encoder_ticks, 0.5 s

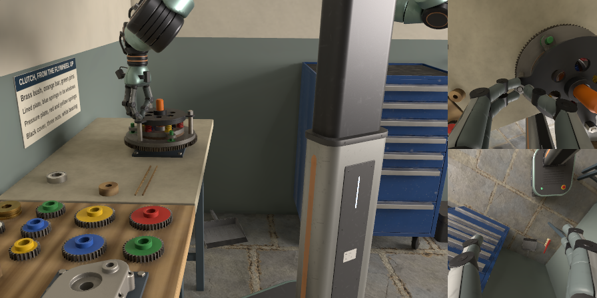R joints -23 51 133 46 -96 -58, 301 -337 227, 0 0 -100, 0 100 0, 126, tips 0 -75 146, 12 74 147, -12 74 147. L joints -18 43 109 40 -88 131, 331 411 138, -2 2 -100, 47 -88 -3, 4, tips 0 10 142, 12 -11 145, -12 -11 144. Torso joints 917. Base. Camera -878 785 455, 83 -46 -32, -48 -88 1
1790,2623,3556,2567,951,1384,126,0,-75,146,12,74,147,-12,74,147,1841,2541,3293,2500,1049,3543,4,0,10,142,12,-11,145,-12,-11,144,917,0,0,2048

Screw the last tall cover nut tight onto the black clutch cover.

1792,2620,3555,2566,949,1383,126,0,-75,146,12,74,147,-12,74,147,1822,2556,3306,2504,1075,3155,0,0,-13,129,12,11,134,-12,9,135,917,0,0,2048
